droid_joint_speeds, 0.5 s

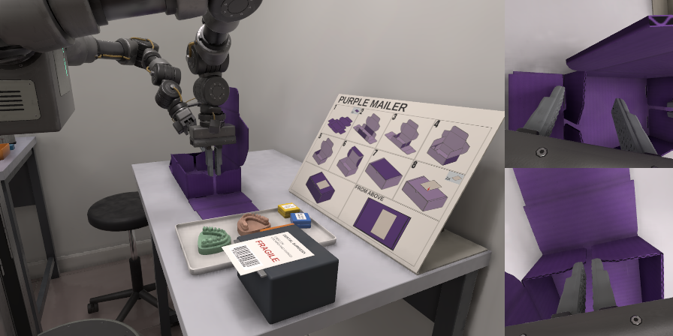R joints 105 11 -121 111 -59 4 97, 458 -104 71, 0 -1 -100, -100 0 0, 9. L joints 91 42 -114 126 -31 -30 -31, 492 121 88, 41 -50 -76, -24 -86 44, 58. Torso joints 708. Base. Camera 221 -893 330, 39 87 -29, 92 -40 0

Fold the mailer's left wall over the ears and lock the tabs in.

[0.00, -0.01, 0.00, 0.00, 0.00, 0.00, 0.00, 0.90, 0.16, -0.70, -0.20, -0.06, -0.77, -0.27, 1.12, 0.65, -0.001, 0.000, 0.000, 0.000]
